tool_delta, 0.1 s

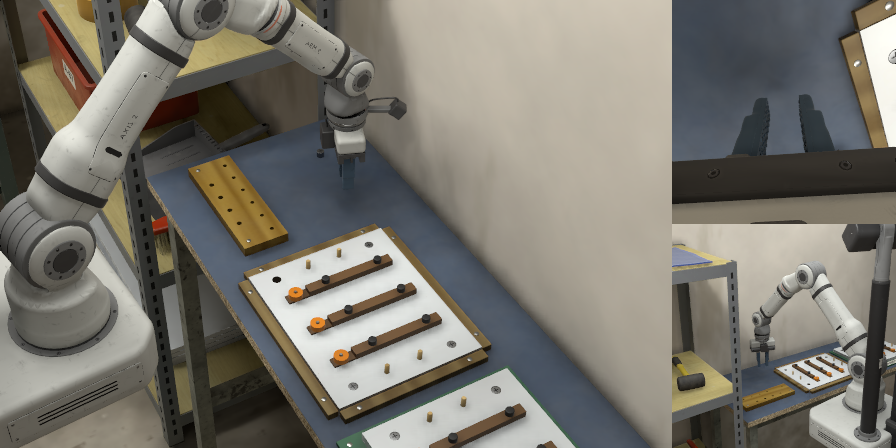R 21 1268 1523, 0 100 -1, 14 -1 -99, 26. Base. Camera 1344, 0 67 74, 100 0 0

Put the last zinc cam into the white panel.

R487432501500500482500 B500500500
